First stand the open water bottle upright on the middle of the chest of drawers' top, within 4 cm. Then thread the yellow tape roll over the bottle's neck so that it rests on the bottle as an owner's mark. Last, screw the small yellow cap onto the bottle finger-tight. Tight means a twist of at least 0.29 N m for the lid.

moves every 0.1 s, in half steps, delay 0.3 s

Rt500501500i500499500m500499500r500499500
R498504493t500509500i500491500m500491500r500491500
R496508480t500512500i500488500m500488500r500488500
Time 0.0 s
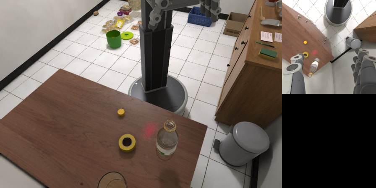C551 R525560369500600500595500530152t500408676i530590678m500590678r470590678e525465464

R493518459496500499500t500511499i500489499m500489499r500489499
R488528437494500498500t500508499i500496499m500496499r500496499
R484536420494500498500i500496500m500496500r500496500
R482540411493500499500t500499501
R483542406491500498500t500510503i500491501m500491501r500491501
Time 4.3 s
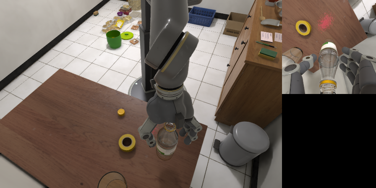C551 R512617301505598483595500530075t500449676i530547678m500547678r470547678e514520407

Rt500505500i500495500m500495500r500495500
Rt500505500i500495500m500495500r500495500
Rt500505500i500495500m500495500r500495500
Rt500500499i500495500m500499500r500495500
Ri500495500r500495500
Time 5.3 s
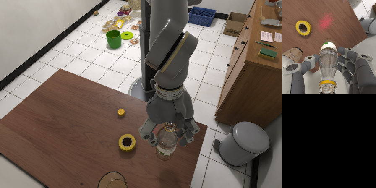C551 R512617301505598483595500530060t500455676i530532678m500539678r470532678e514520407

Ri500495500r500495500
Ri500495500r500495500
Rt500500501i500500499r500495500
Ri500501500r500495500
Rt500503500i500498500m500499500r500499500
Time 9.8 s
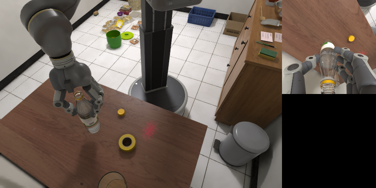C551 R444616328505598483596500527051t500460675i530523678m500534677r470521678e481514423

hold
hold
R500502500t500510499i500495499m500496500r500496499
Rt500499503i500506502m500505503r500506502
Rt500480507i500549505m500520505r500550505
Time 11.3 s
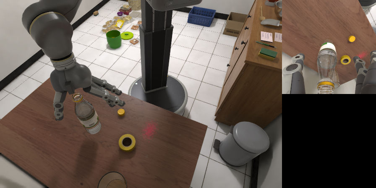C551 R444617328505598483596500527152t500408676i530623658m500591678r470625657e480515423

R500434500t500509499m500489499
R504410498t500508499m500490499
R512400495502500501500t500507499m500489499
R522404490t500507500m500488500
R535426480503500500500t500507500m500487500
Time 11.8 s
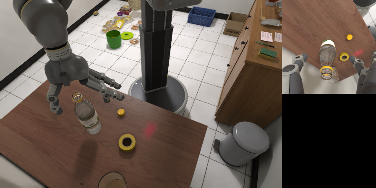C551 R445604328505598483596500527128t500422676i530625657m500573678r470625657e482509426

R550460472t500507500m500487501
R564504465504500501500t500508499m500489500
R572542462t500509500m500495500
R573566460t500509500m500496500
R568576463502500501500t500510500
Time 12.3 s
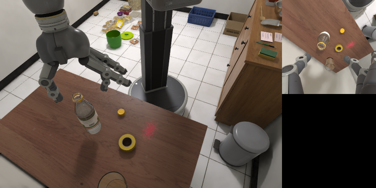C551 R454588323504599484596500527102t500431676i530625657m500556678r470625657e488505425

R558582468t500510500
R552588470502500501500t500499500i500499501m500496500
R544594477t500502500i500496504m500490499r500497502
R534600482501500498500t500502500i500501500m500501500r500499500
R520598488t500504500i500501499m500503500r500501499
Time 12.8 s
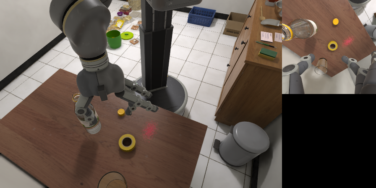C551 R472607313503599487596500526084t500443676i530625657m500551678r470625657e496514415

R512590492t500501500m500503500
R505566497499500502500t500503500i500501499m500502500
R502540501i500504496
R499516502i500504496
hold
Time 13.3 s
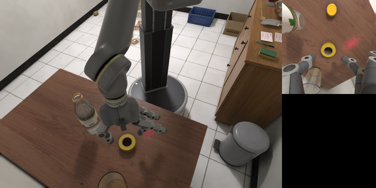C551 R479633309504599489596499526081t500445676i530622660m500549678r470625657e498529408

hold
Ri500504496
R502502501
R499510502
R499518502
R499528502
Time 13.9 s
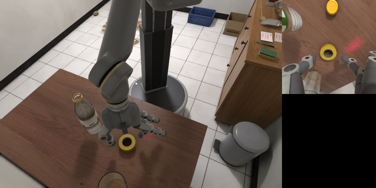C551 R479637309503599488596500526080t500447676i530622660m500550678r470625657e498532407

R499530502
R499526502
R500516500
hold
hold
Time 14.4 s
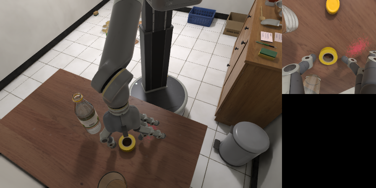C551 R478643310503599488596500526080t500447676i530622660m500550678r470625657e498536406

Ri500503497m500499500
Rt500505500m500495500
hold
R500500500t500505500m500495500
Rt500505500m500495500
Rt500505500m500495500
Rt500505500m500495500
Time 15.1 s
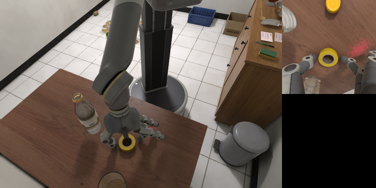C551 R479644310503599488596500526073t500450676i530621660m500546678r470625657e498536406

Rt500505500m500495500
Rt500505500m500495500
Rt500505500m500495500
Rt500502499i500503497m500496499r500499501
Rt500505499i500501499m500492498r500495504
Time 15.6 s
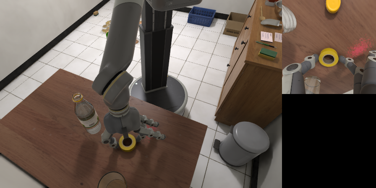C551 R479644310503599488596500526060t500456676i530621660m500540678r470625657e498536406

Rt500508498i500496503m500487497r500493506
R500492500i500493505r500493506
R500478500t500509499i500493505r500492506
R500452500i500496503r500492506
R499426502500502500500m500487498r500492506
R497406503500504500500i500501499r500492505
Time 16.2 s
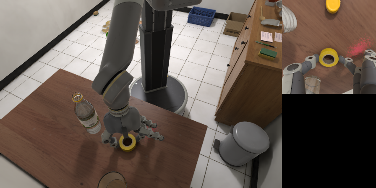C551 R479643310503599488596500526057t500458676i530611668m500538678r470618663e498536406

R493398505501506498500r500492505
R488398505501506498500
R482398509500506500500r500494503
R474400515502506501500
R466404521503506500500i500504497r500495502
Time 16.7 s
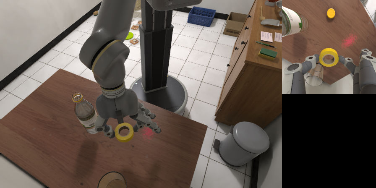C551 R477618310503599488597500523057t500458676i530604673m500538678r470605672e498521411

R452416525501506498500r500495502
R437428531500506500500
R425444539500508500500r500496502
R418458543500508500500
R417474542
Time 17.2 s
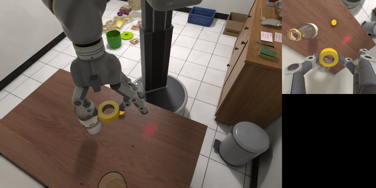C551 R465593316502599487599500517057t500458676i530602674m500538678r470597675e496510418

R422486539501502498500
R444500529
R470514517
R490514505
R500508500500500503500
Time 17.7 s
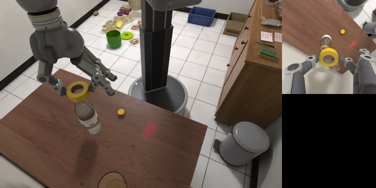C551 R446587326502599487599499513057t500458676i530602674m500538678r470594677e488507423

hold
hold
hold
R497504500t500507499m500489498
R497510500t500506499m500490498
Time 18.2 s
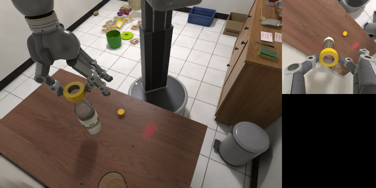C551 R444589328501599488599500513057t500458676i530602674m500538678r470594677e487507424

R497518500t500505499i500507496m500491499r500501499
R497524500m500492499r500502499
R499530502i500508495r500504498
R502530501t500505499i500506496r500505498
R500526500t500504499i500505497m500493498r500505498
R500522500r500504498
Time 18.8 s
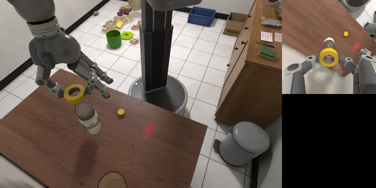C551 R443593328501599488599500513058t500458676i530605672m500539678r470595676e486509423

R500516500i500503498m500493499r500503498
R500510500r500503498
R502504501
Ri500501499r500502499
R500500500
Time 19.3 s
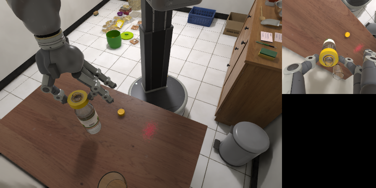C551 R443600328501599488599500513058t500458676i530611668m500539678r470601673e485510423

hold
Rt500503500m500495499
Rt500501500i500502498m500498500
Rt500499500i500502499m500501500
Rt500498500m500502500
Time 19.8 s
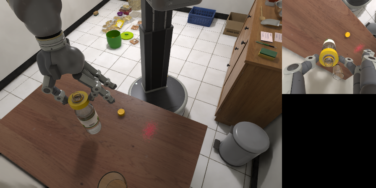C551 R443600328501599488599500513058t500458676i530610669m500539678r470604672e485511423

Rt500496500m500503500
Rt500495500m500504500
Rt500493500i500508494m500508500r500510494
Rt500495500i500511492m500506500r500514491
Ri500508494r500515489
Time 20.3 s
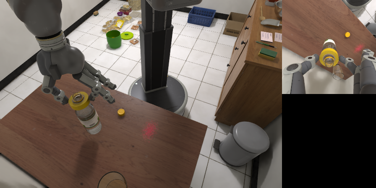C551 R443600328501599488599500513064t500455676i530609669m500542678r470604672e485511423

Ri500506495r500511491
R500498500i500506494r500507494
R500486500r500504496
R502468501501502498500i500505496
R510446506i500508493r500502499
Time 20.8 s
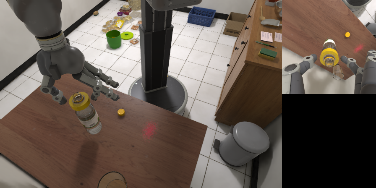C551 R443600328501599488599500513075t500450676i530619662m500548678r470621660e485511423

R524434515502502501500i500505496
R549450529504502501500i500503497
R568478540506504500500i500501499
R580508545506506500500
R583532547506508500500
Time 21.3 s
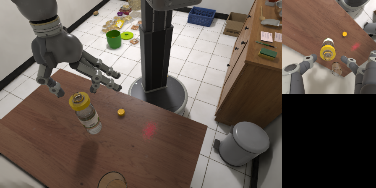C551 R445590329501599488599500512075t500450676i530624658m500548678r470626656e487505425

R574558542507506501500
R555578531507506501500
R533596517507506498500
R513604509507506498500
R503608503506506500500
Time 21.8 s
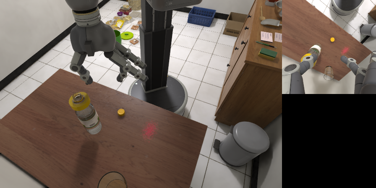C551 R466594341500600493600500506075t500450676i530625657m500548678r470624657e498490432

R501606498504506501500
R500602500504504501500
R500592500503504500500
R500568500
R500540500
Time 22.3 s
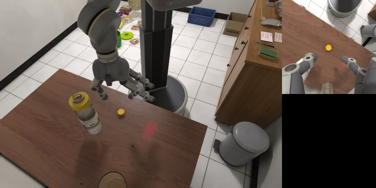C551 R470625343500600500600500500075t500450676i530625657m500548678r470624658e496504422

R502516501
hold
R500500500
hold
Rt500504500m500496500
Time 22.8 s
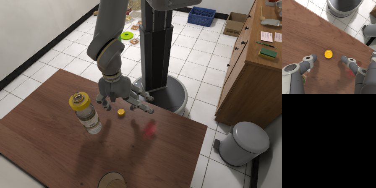C551 R470638343500600500600500498075t500450676i530625657m500548678r470624658e495509418

R500506500t500505500m500490500
R500514500t500505500m500495500
R500522500500498500500t500505500m500495500
R501526498t500505500m500496500
R500522500t500505500
R500514500t500503500i500498501m500495499r500499500
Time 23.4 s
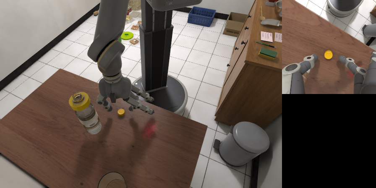C551 R470640343500600500600500498065t500453676i530625657m500542678r470624658e494511418

Rt500502500i500499500m500499500r500501499
Ri500501499r500502498
Ri500502499r500505496
Rt500501500m500501500
Rt500504500m500496500r500502498
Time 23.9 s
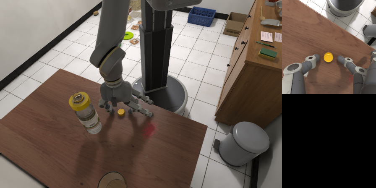C551 R470645343500600500600500499055t500458676i530623658m500537678r470621660e494513416

Rt500505500m500495500
Rt500505500
Rt500505500m500495500
Rt500505500m500495500
Rt500505500m500495500
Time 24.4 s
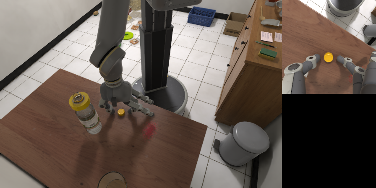C551 R470645343500600500600500499049t500461676i530625657m500534678r470625656e494513416

Rt500505500m500495500
Rt500506500m500495500
Rm500495500
Rt500506500m500495500
Rt500506500m500495500
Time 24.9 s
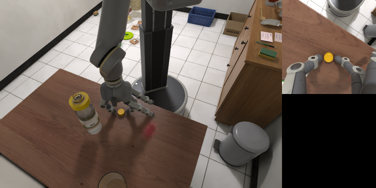C551 R470644343500600500600500499038t500467676i530625657m500528678r470625656e494513416

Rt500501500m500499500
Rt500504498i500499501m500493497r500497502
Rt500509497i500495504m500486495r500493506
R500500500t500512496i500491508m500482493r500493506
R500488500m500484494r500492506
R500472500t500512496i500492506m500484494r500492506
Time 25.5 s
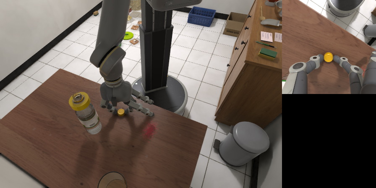C551 R470644343500600500600500499028t500471676i530625657m500523678r470624657e494513416

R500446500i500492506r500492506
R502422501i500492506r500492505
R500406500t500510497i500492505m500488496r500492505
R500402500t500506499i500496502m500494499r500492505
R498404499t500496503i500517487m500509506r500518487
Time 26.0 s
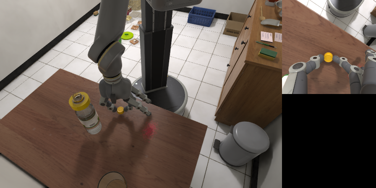C551 R470636343500600500600500499009t500478674i530612667m500511674r470611667e495507420

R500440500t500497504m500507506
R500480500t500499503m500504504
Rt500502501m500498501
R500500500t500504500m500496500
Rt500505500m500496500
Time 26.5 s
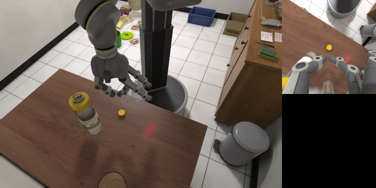C551 R470615344500600500600500499008t500481675i530622659m500512677r470622659e497498426

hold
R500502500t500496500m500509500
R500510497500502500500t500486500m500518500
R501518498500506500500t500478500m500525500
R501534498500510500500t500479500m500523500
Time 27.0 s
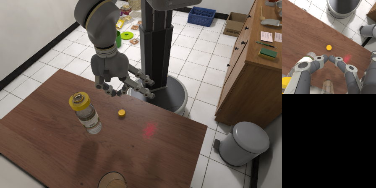C551 R470614344500600500600500499000t500485676i530624657m500508678r470624657e498498425

R501550498500514500500t500485500
R501564496500518500500m500507500
R501570496500520500500
R501566498499516502500
R501552498499512502500
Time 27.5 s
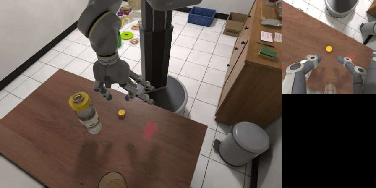C551 R471622343500600500600500492050t500463676i530624657m500536678r470624657e497501423

R501534498
R501520498
hold
hold
hold
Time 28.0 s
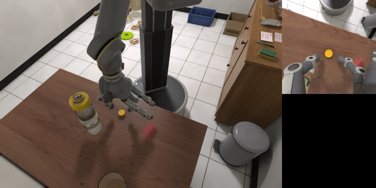C551 R471638342500600501598500479055t500460676i530624657m500538678r470624657e496510417

R500500500
R500502500
R500508500
R502514501
R502522501
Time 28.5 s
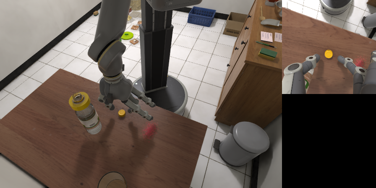C551 R471638342500600500598500479055t500460676i530624657m500538678r470624657e496510417

R500526500
R500522500
R500512500
hold
hold
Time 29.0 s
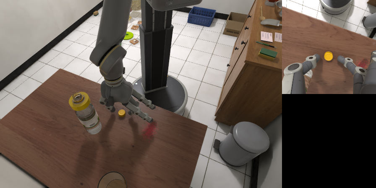C551 R471643342500600500598500479055t500460676i530624657m500538678r470624657e496513416

R500502500500502500500t500505500m500496500
hold
Rt500505500m500496500
Rt500505500m500496500
Rt500505500m500496500
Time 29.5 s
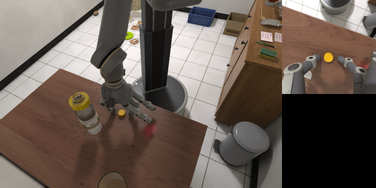C551 R471645342500600500598500478054t500460676i530624657m500537678r470624657e496514415

Rt500505500m500496500
Rt500505500m500496500
Rt500505500m500496501
R502502501t500505500m500496501
Rt500505500m500495500
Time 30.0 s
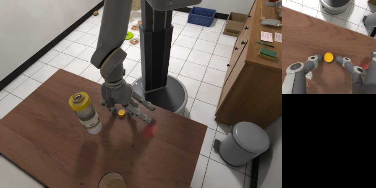C551 R471645342500600500598501478041t500467676i530624657m500530678r470624657e496514415

Rt500505500m500495500
Rt500505500m500494500
Rt500501500m500499500
Rt500504498i500498502m500493497r500499501
Rt500509497i500493506m500486495r500495504
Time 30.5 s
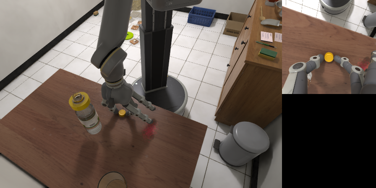C551 R471644342500600500598500478029t500473676i530624657m500525678r470624657e496514415

Rt500512496m500482494r500491507
R500498500i500492506r500492506
R502486501t500512496i500492506r500492506
R500466500i500492506r500492505
R500436500498498499500i500492505r500492505
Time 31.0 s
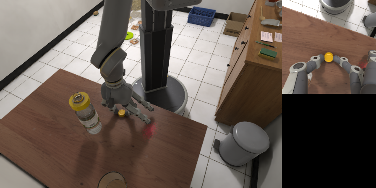C551 R471645342500600500598500478026t500474676i530618662m500523678r470618663e496514415

R500412500i500492505m500483494r500492505
R500400500500496500500i500492505r500492505
R500396500502494501500i500492505r500492505
R498394499503496500500r500492504
R494394498501496498500
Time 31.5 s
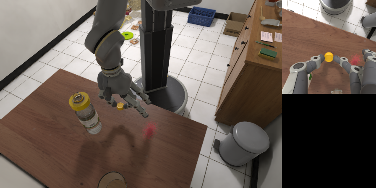C551 R471629342500600499598500479026t500474675i530606671m500523678r470606671e497506420

R479398490500494500500
R463404479500494500500r500497501
R446420467503496500500
R433436461503496500500
R432452460500496500500
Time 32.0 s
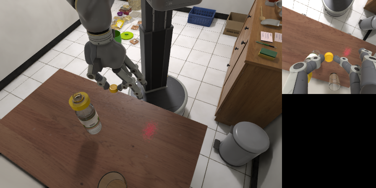C551 R468600341500600499599500485026t500474675i530600675m500523678r470597675e499494427

R433462461500496500500
R439478467500496500500
R448498469
R460516476
R478528486
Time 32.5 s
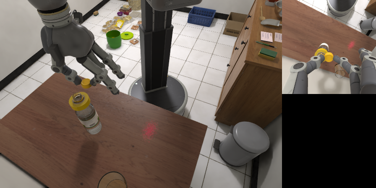C551 R451585331500600500599500489026t500474675i530599675m500523678r470595676e493506421

R494528495
R498514499
R500504500
hold
hold
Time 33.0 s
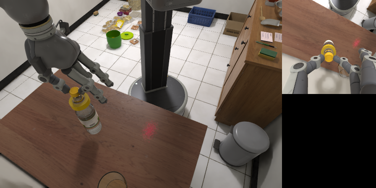C551 R444589327500600500599500489026t500474675i530599675m500523678r470595676e488522415

R500502500
R500506500t500510497m500485495
R498510499t500509497m500486495
R498512499m500487496
R500512500t500508498m500488496
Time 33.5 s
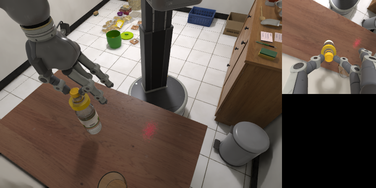C551 R444590327500600500599500489026t500474675i530599675m500523678r470595676e488522415

R502512501
R500510500
R500508500500504500500
R500506500500524500500
R499506502500550500500
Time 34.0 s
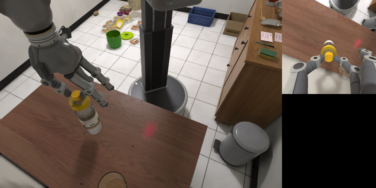C551 R444593326500600500599500489026t500474676i530599675m500523678r470595676e488522415

R500506500500576500500m500489497
R500506500500592500500
R499506502500598500500
R499506502501602498500
R499506502501602498500
